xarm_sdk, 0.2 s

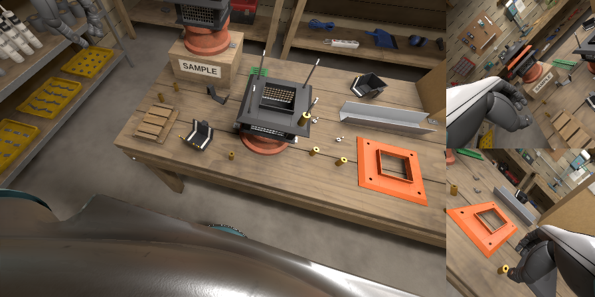R 410 -571 102, -4 1 -100, 100 8 -4, 37, tips 14 20 125, 23 73 125, 6 73 126. L 440 378 321, 10 -1 -99, -99 9 -10, 21, tips 15 -29 125, 24 -65 126, 7 -65 125. Base. Camera 167 17 514, 45 13 -88, 27 -96 0
right.set_servo_cartesian([409.7, -571.3, 101.7, -177.9, -0.5, 94.4])
right.set_gripper_position(331)
right.move_thumb(14.5, 20.4, 124.5)
right.move_index(23.4, 72.6, 125.1)
right.move_middle(5.9, 72.9, 125.9)
left.set_servo_cartesian([439.9, 377.9, 320.8, -174.0, 0.0, -95.1])
left.set_gripper_position(188)
left.move_thumb(15.2, -28.5, 124.6)
left.move_index(23.8, -64.9, 125.7)
left.move_middle(6.6, -64.5, 125.3)
base.move(0.0, 0.0, 0.0)

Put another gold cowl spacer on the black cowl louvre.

right.set_servo_cartesian([407.8, -579.2, 90.7, -178.0, -0.1, 94.4])
right.move_thumb(14.6, 20.5, 124.5)
right.move_index(23.3, 72.7, 125.0)
right.move_middle(5.9, 73.0, 125.8)
left.set_servo_cartesian([440.0, 378.1, 320.6, -174.1, 0.0, -95.1])
left.set_gripper_position(192)
left.move_thumb(15.2, -29.0, 124.6)
left.move_index(24.0, -64.9, 125.7)
left.move_middle(6.5, -64.6, 125.3)
base.move(0.2, -0.1, 0.0)
